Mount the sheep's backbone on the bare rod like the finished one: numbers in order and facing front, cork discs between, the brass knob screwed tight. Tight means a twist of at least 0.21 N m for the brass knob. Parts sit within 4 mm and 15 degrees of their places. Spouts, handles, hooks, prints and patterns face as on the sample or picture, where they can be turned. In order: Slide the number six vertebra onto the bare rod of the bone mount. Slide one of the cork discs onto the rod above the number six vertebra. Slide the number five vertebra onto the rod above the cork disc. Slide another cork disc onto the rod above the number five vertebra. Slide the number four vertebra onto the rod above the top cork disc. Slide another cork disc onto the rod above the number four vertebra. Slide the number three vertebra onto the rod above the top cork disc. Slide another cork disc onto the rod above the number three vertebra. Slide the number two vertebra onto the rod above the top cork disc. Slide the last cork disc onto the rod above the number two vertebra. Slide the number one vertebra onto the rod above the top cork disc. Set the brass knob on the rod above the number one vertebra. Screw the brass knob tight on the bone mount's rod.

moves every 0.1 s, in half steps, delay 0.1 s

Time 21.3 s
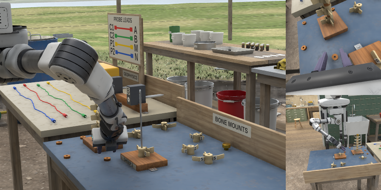C512 R465633631483568571597500524040e459539517

R500526500
R500516500500502500500
R500508500
hold
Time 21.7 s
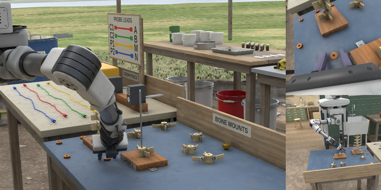C512 R465637631483568571597500523040e461543517

hold
R500500500500500500460
hold
hold
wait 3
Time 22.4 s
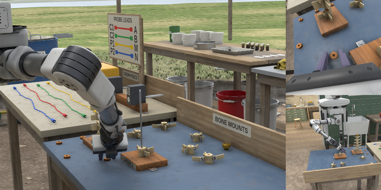C512 R465638631483568571597500523027e461544517

hold
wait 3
R500490500
R500474500
R502446499
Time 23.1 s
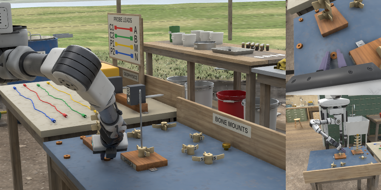C512 R465637631483568571597500523022e460543517

R504422498
R508404498
R512396498e460446480
R516392496e456450481
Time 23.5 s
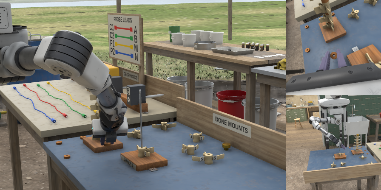C512 R466621631483568571597500523022e455533515

R516390496e455462479
R517390498e456486473
R517390498e462496475
R520392496e471512479
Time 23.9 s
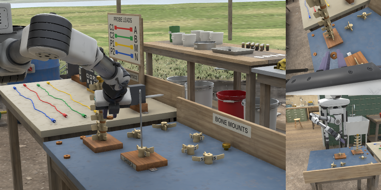C512 R469598630483568571597500523022e446524510

R528394494e479506486
R540400490e494516492
R552412488e508524498
R568442484
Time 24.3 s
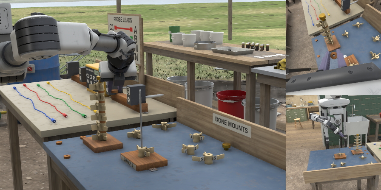C512 R475575628483568571597500523022e441525507

R578474481
R573500484
R559520487
R536530492
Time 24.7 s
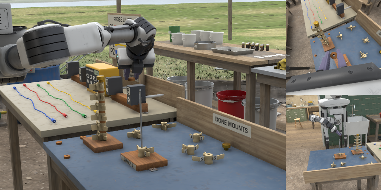C512 R490568624483568571597501523022e446530509

R516528496
R504520498
R500512500
hold
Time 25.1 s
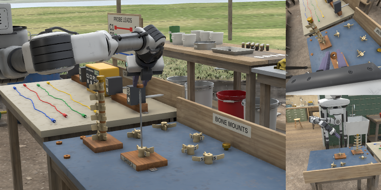C512 R495574623483568571597500523022e449533510

hold
hold
R500502500
R500508500
R500512500
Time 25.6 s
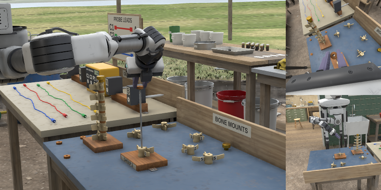C512 R495575623483568571597500523022e449534510

R500512500
R500510500
R500510500e500498500
R500510500
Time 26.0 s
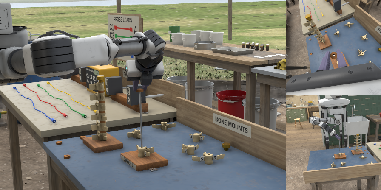C512 R495577623483568571597500523022e449535509

R500506500
hold
hold
R500512500
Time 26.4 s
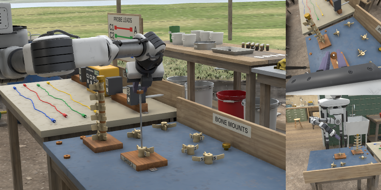C512 R495578623483568571597500523022e449535509

R500528500
R500550500
R500568500
R500582500e508534502
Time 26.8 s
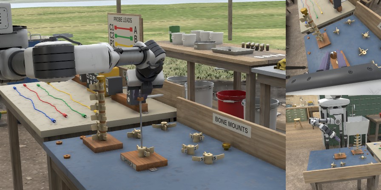C512 R495586623483568571597500523022e449538509

R500586500e509534504
R500588500e509536504
R502588499
R499588498
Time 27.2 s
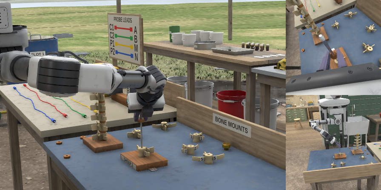C512 R495605623483568572597500523021e451546510

R499586498
R500572500
R500554500
R502532499
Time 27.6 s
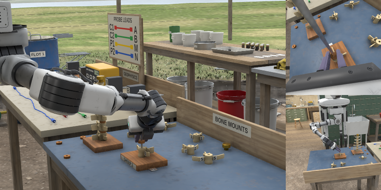C512 R495621623483568572597500523021e452557511

R500516500499500498520
R500504500e502494499
R500500500500500500500e502494499
Re504498503
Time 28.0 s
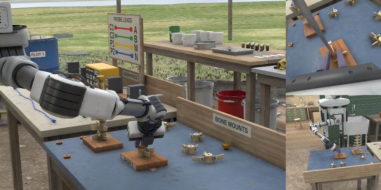C512 R495625623484568571597500523029e453558511

hold
hold
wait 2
R502494490
R505484479
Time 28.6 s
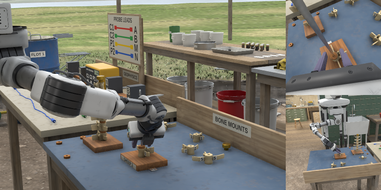C512 R495625623483568571597500523041e453558511

R512472467500494500500
R519466458498486501500
R528474467497472499500
R532484483496458497484
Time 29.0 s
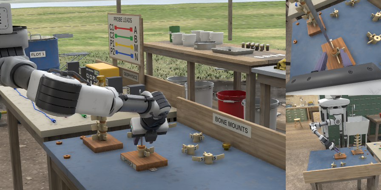C512 R497619616480568570596500528041e450557510

R531494499495448498500e574498562
R532498505494444497500e581492575
R534500509495444496500e577492581
R534500509495444496500
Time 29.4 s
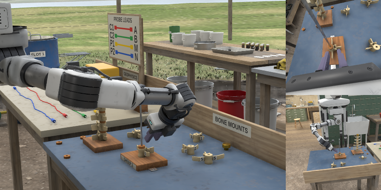C512 R504617615458571556580500560025e464556521

R532500508495444496500
R532502508497444495500
R532502508496444493500
R533502507496444493500e545486594
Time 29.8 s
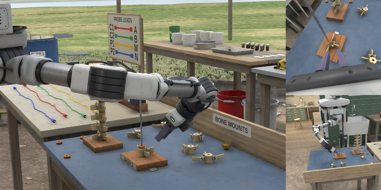C512 R511618616442574533549499587025e478556539

R533502507497444495500
R532502508499444494500
R532502510501444493500
R533500507501444493500e517484579
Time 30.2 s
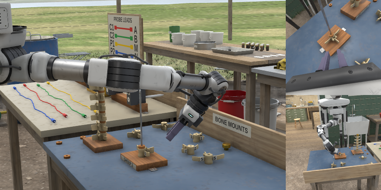C512 R518618618437577506509500600025e486554558

R533500507501444493500e517470582
R533500507501444493500e511472576
R534500509501444493500e507484564
R533502507503444494500e502490551
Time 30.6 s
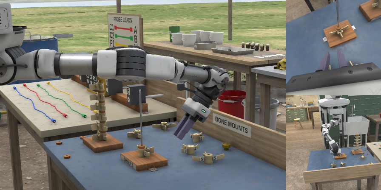C512 R525618619443580481467499595025e490550575

R532502508503442494500
R532502508503442494500
R532500508504444495500
R533500507504444495500
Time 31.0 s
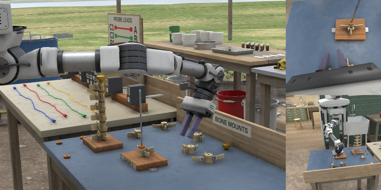C512 R532618621460583462431500572025e490548585

R533502507504444495500e500484513
R533502507505444497500e499480507
R533502507506444499500e499484498
R532506510506444499500e498486492
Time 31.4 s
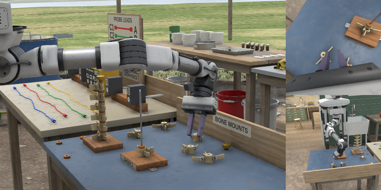C512 R540619622480585452408500538025e490545588

R532512508506446499500e499488489
R531520506506448499500
R525530505504460500500
R515536503504472500500
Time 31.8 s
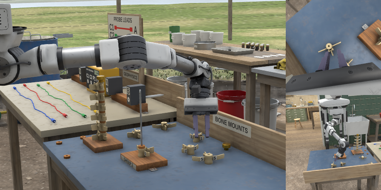C512 R546621624501588452400500498025e490543586

R506530503502486499500
R503518501
R500508500
R500504500500500500500
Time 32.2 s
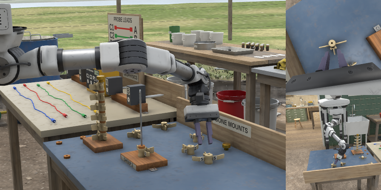C512 R548627625507588454401500485025e490546585

R500500500
hold
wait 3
R500506500
R500514500
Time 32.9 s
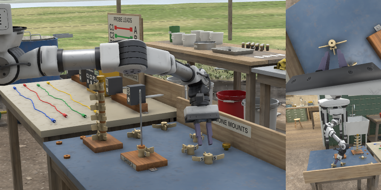C512 R548628625507588454401500485025e490546585

R499528498500498500500
R499538498500496500500
R500538500
R500530500
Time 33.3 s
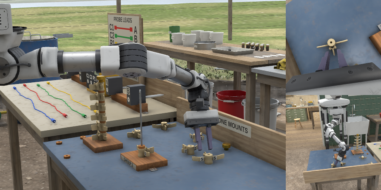C512 R548633624508588454401500484025e490549586

R500520500
R500510500
hold
hold
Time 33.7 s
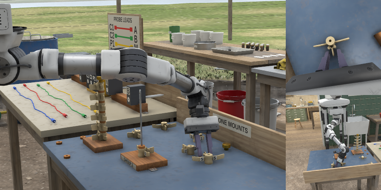C512 R548637625508588454401500483025e490552587

R500500500500500500476
hold
hold
hold
hold
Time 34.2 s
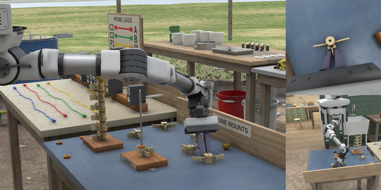C512 R548638625508588454401500483004e490552587

hold
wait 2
R500488500
R500474500
R496446500500506500500
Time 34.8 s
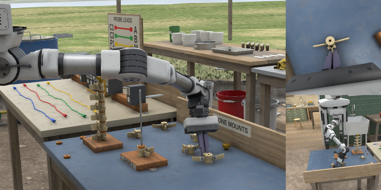C512 R548637625508588454401500483003e490552586

R490420498500514500500
R481402499500528500500e498450488
R471396497500540500500e497448490
R467392497500548500500e496450493
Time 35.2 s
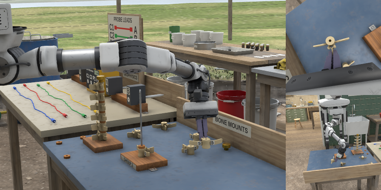C512 R546621624503589454400500494003e490544584

R464394496498550501500e493448495
R464392496499550503500e488434499
R465392498501550502500e487434498
R462392497500550500500e488444490
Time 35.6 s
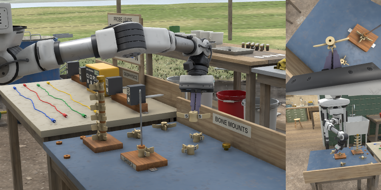C512 R539598624486588455405500530003e488531582

R460396497498552501500e485450485
R450402495499554503500
R439410496501554502500
R428436493500552500500
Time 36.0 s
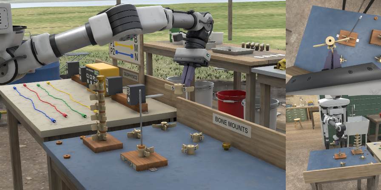C512 R530576623470588464423500564003e485520578

R419466493498548501500
R425498495499538503500
R439520496501530502500
R462530497501518502500
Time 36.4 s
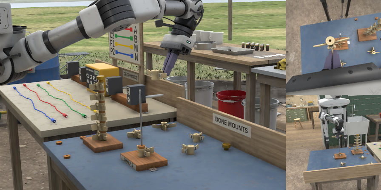C512 R514567622460588476449501586003e481513566

R484530500
R496522500500502500500
R500514500
hold
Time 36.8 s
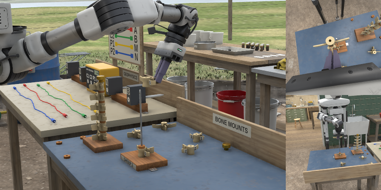C512 R509572622458588479456500590003e480515561

hold
hold
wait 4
R495500503
R488502507
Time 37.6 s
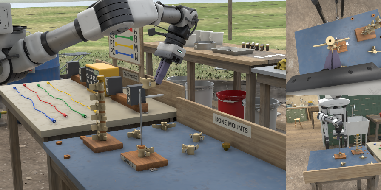C512 R509573622458588479457500590003e480515561

R479502511
R474502514
R481504510
R489506506501500502500
